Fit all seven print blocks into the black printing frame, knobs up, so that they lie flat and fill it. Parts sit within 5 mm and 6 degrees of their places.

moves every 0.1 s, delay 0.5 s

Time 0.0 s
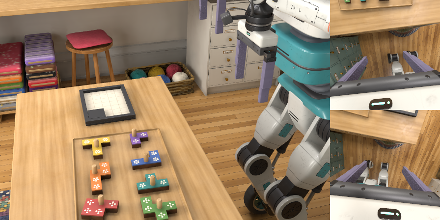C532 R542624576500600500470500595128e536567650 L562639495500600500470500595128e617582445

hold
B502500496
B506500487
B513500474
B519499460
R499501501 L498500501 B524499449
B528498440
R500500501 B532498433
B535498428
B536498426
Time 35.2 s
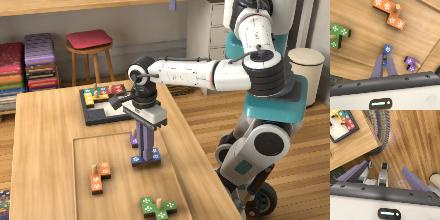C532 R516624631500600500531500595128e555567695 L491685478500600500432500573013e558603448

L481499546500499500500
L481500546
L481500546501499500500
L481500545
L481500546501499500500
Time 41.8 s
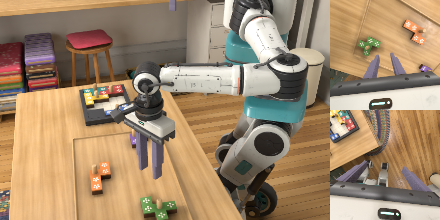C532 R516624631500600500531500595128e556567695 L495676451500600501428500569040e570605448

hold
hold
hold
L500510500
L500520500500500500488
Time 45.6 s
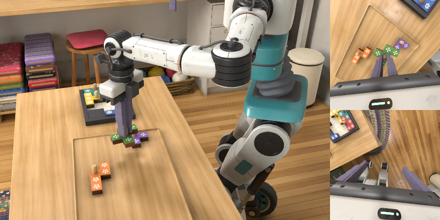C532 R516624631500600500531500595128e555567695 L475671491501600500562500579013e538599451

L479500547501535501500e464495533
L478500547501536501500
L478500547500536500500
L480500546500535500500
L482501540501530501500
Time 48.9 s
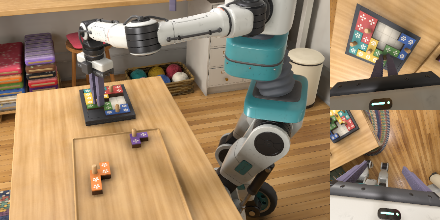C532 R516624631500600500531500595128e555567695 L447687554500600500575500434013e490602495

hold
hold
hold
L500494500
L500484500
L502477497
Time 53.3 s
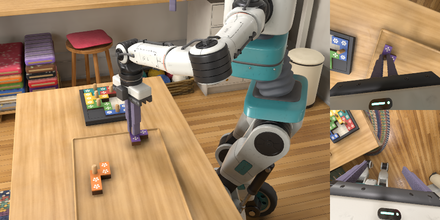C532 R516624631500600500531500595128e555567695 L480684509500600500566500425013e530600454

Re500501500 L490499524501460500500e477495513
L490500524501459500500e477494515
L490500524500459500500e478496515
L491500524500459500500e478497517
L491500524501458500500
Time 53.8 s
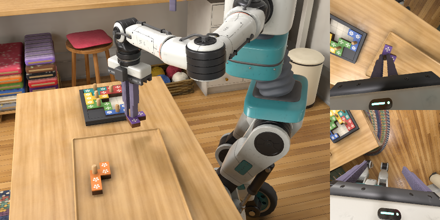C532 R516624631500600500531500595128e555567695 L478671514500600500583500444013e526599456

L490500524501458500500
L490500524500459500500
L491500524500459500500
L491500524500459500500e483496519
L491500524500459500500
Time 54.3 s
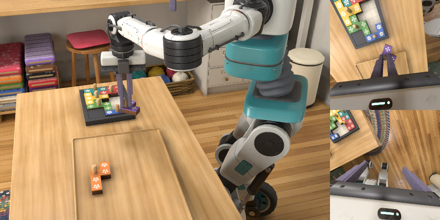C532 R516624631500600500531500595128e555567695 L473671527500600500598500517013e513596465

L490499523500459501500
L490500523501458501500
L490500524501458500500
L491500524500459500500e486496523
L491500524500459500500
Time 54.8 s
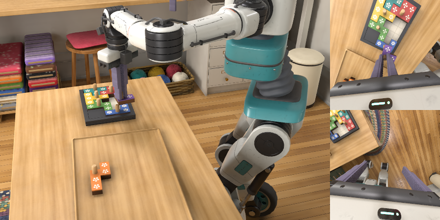C532 R516624631500600500531500595128e555567695 L468671540500600500558500582013e503596475

L491500523501460500500
L492502520501466500500
L493505516500473501500
L495511511500483501500
L498517506500492500500
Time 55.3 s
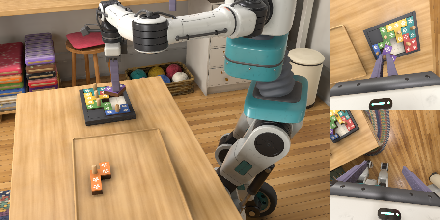C532 R516624631500600500531500595128e555567695 L462671554500600500483500599013e494595487

L499520502500497500500
L499519501
L500512501
hold
hold
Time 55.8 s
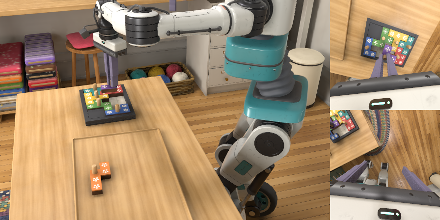C532 R516624632500600500531500595128e555567695 L458674563500600500433500574013e490596496

hold
L500502499
L501504499500499500500
L501505499e500500500
L500506500e500499500
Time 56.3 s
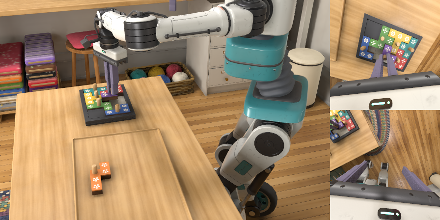C532 R516624631500600500531500595128e555567695 L458681564500600500431500572013e489600498

hold
hold
hold
hold
L500504500
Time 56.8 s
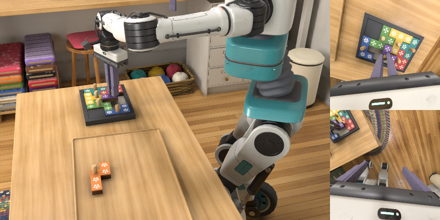C532 R516624631500600500531500595128e555567695 L458683564500600500430500572013e489600497

L500507500
L500508500
L499505501
L499503501
L500501500
hold
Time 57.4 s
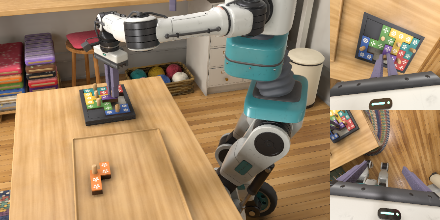C532 R516624631500600500531500595128e555567695 L458684564500600500430500572013e489600498

hold
hold
L500500500500500500510
hold
hold
hold
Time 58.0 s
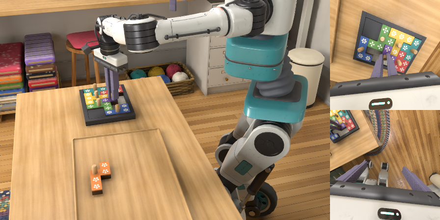C532 R516624632500600500531500595128e555567695 L458687564500600500430500572013e489601498

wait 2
L500499500
L500490500
L500480499
L500477492
L499480482500500500517
L499486469
L500492457e517495467
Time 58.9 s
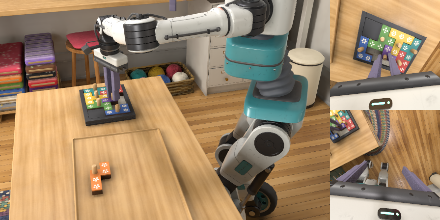C532 R516624631500600500531500595128e555567695 L458687564500600500430500572023e489601498

L500497450e522496463
L499499447e524500464
L499500445e527501465
L499500444
L499501445
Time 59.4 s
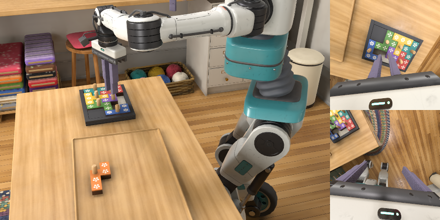C532 R516624632500600500531500595128e555567695 L458676556500600500430500572023e492597491

L499501445
L499500445
L499500445
L499500445
L499500444
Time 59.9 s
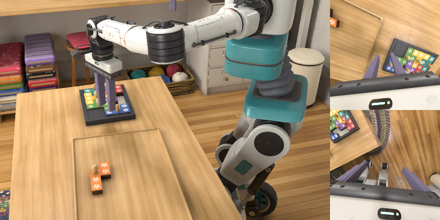C532 R516624631500600500531500595128e555567695 L457676527500600501430499572040e506597471

L499500445
L499500446
L499503451
L499506459
L499507472
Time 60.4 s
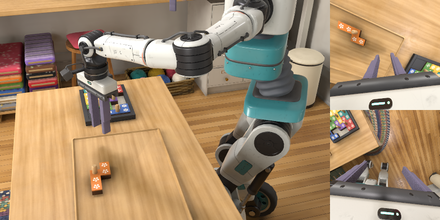C532 R516624631500600500531500595128e555567695 L457676497500600501430500572040e521598459

L500507483
L500504492
hold
hold
L500500500
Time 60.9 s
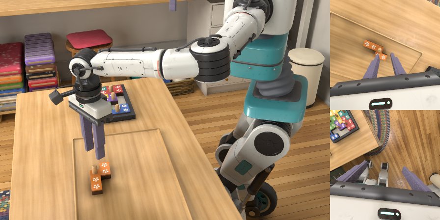C532 R516624631500600500531500595128e555567695 L456677470500600501430499572040e529599455

L500502500
L500510500
L500518500500500500488
L500520500
L500516500
L500508500
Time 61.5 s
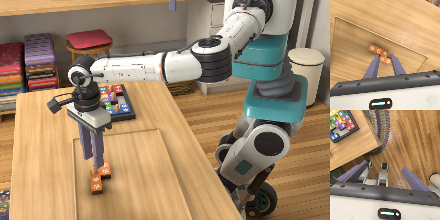C532 R516624631500600500531500595128e555567695 L456679465500600500430500572040e530599454

hold
hold
L500500500500500500472
hold
hold
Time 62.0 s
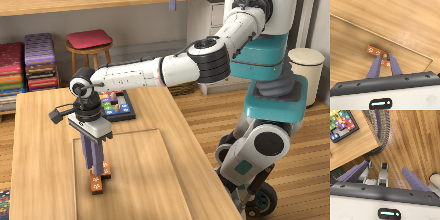C532 R516624631500600500531500595128e555567695 L456687465500600500430500572028e528600455

hold
hold
hold
L500492500
L500484501
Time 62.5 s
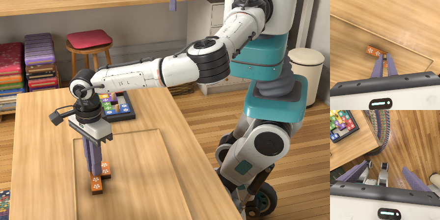C532 R516624631500600500531500595128e555567695 L456687465500600500430500572013e528600455

L500475502
L501470505500501499500
L502473514500509499500
L502479524500519500500
L503488534500531500500
L504494542500540500500
L505499545500543499500
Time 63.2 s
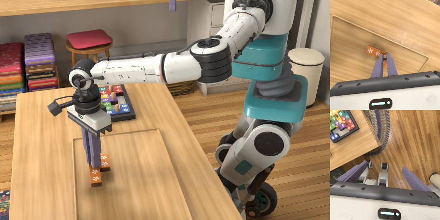C532 R516624631500600500531500595128e555567695 L456679466500600500430500572013e530600454

Re500501500 L505500545500544499500e487497507
L505500545501544500500e486496508
L504499545501544500500e484496509
L505501545500544499500
L505501545500544500500
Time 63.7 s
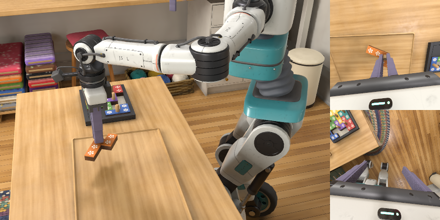C532 R516624631500600500531500595128e555567695 L458671482500600500476500597013e529599455

L505500545501543500500
L505499544501543500500
L505499545501544500500e478495519
L505500545500544500500
L504500545500544500500
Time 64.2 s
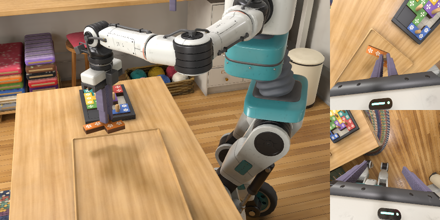C532 R516624631500600500531500595128e555567695 L461671507500600499556500583013e520597460

L504500545500544500500
L505500544501544500500
L505500543501543500500e480498527
L504501538501536500500e483497525
L503504530500528500500e486499523
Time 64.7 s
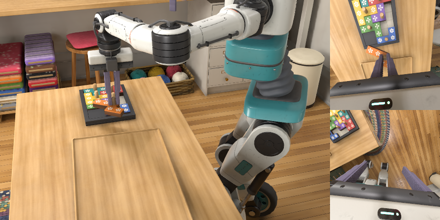C532 R516624631500600500531500595128e555567695 L464671532500600499599500514013e508596470

L502512520500518500500
L501518512501509500500
L500520506
L500519502
L500512500
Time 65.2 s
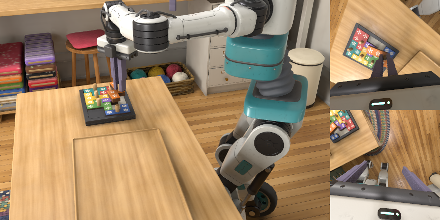C532 R516624632500600500531500595128e555567695 L466672554500600500581500442013e496595485

hold
hold
hold
hold
L501501500
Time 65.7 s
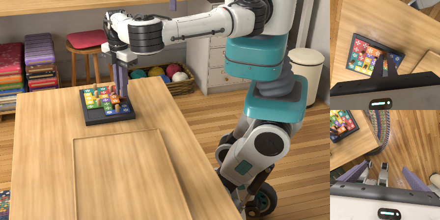C532 R516624631500600500531500595128e555567695 L466681559501600500573500432013e492599490

L502503500
L501506500
L500506500
L500504500500501500500
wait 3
L500503501
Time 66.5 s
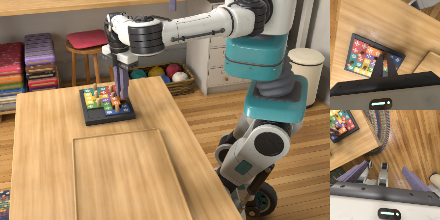C532 R516624631500600500531500595128e555567695 L467683559500600500573500432013e492600490

L500506501500499500500
L500507500
L500506500
hold
L500501500
hold
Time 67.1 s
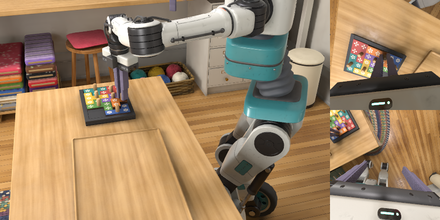C532 R516624631500600500531500595128e555567695 L467684559500600500573500431013e492601490

hold
L500500500500500500510
hold
hold
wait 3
L500495500
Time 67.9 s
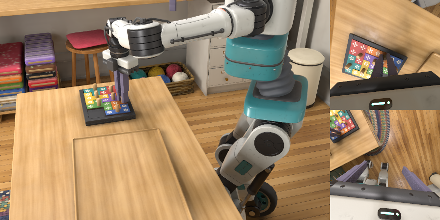C532 R516624631500600500531500595128e555567695 L467687559500600500573500432013e492602491

L500484500
L502472500e501486497
L507463501e502482497
L515460503500500500537e503483495
L526462504e504486494
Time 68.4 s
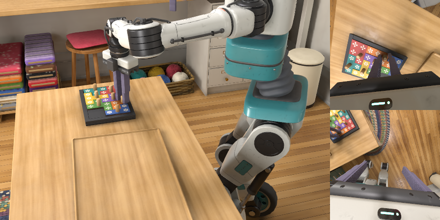C532 R516624631500600500531500595128e555567695 L467687559500600500573500432023e492602491

L534467505e503487497
L540476506e502488499
L537484506
L528491504
L518496502
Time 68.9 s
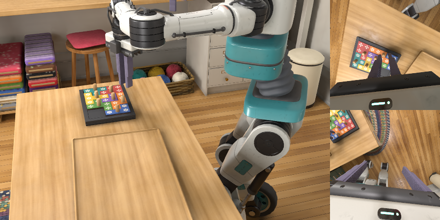C532 R516624632500600500531500595128e555567695 L472669560500600500573500432024e493595489

hold
hold
hold
hold
hold
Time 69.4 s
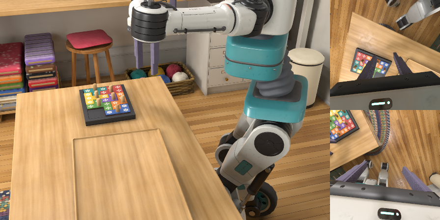C532 R516624631500600500531500595128e555567695 L489659563500600500573500432060e494589488

hold
hold
hold
hold
hold
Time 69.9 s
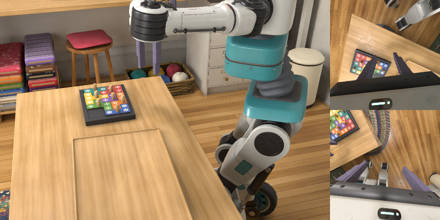C532 R516624631500600500531500595128e555567695 L490659563500600500573500432060e494589488

hold
hold
hold
hold
hold
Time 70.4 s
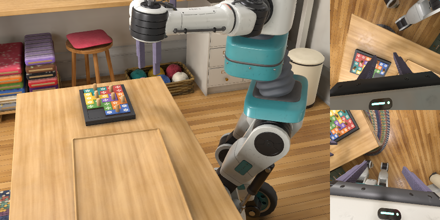C532 R516624631500600500531500595128e555567695 L490659563500600500573500432060e494589488

done
